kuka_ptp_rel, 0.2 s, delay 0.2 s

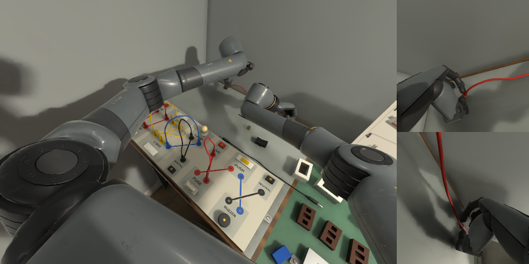R joints 75 11 -86 51 36 -102 79, 684 -97 824, -20 -56 -80, 86 -50 14, 9, tips 17 28 107, 26 64 108, 6 44 75, -13 40 67. L joints 65 39 -55 66 48 -75 49, 756 212 869, -17 3 -99, -97 -21 16, 0, tips 17 -34 108, 25 -55 109, 6 -45 63, -14 -43 56. Torso joints 582. Base. Head 28 52. Camera 131 35 1331, 53 29 -79, 47 -88 -1

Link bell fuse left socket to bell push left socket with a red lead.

R: PTP_REL {A1 0.06, A2 0.40, A3 0.23, A4 0.76, A5 -0.09, A6 -0.43, A7 0.06}
R: GRIP(2.6)
R: SET_thumb({thumb_x 0.0, thumb_y 1.4, thumb_z 0.1})
R: SET_index({index_x -0.5, index_y -2.0, index_z -0.1})
L: PTP_REL {A1 -0.09, A2 0.18, A3 0.06, A4 0.37, A5 -0.04, A6 -0.10, A7 0.12}
L: GRIP(0.6)
